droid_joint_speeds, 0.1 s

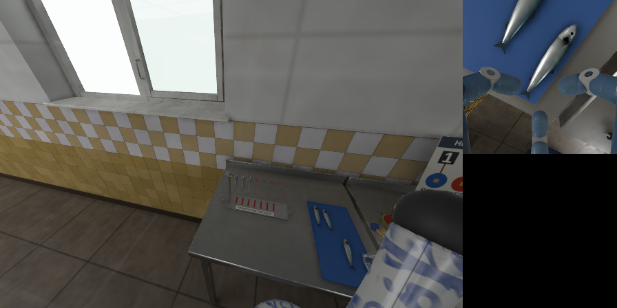R joints 21 28 -27 106 21 54 30, 392 -274 941, 1 10 -99, 3 -99 -10, 42, tips 0 -29 132, 25 15 132, -25 14 132. Torso joints 533. Base. Camera 26 174 1578, 81 21 -54, 25 -97 0

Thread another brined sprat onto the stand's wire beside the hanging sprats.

[-0.25, 0.02, -0.15, 0.17, -0.12, -0.33, 0.42, 0.71, 0.000, 0.000, 0.000, 0.000, 0.000, 0.000, 0.000, 0.000, 0.000, 0.000, 0.000, 0.000, 0.00]
